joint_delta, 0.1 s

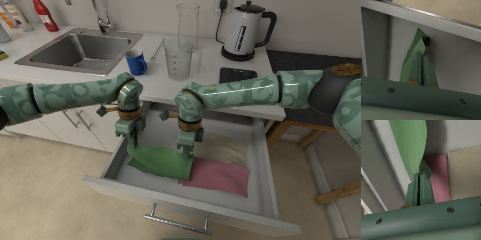R joints 94 15 -107 93 -103 86 -29, 402 -19 858, -27 5 -96, 94 -20 -28, 2. L joints 87 33 -96 93 -123 109 103, 441 168 859, -30 7 -95, 93 -20 -30, 2. Torso joints 303. Base. Head 0 50. Camera 157 0 1334, 64 0 -77, 0 -100 0

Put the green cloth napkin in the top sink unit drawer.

R488495495461508498465498 L492479496452504494476499 B500500500 E500500
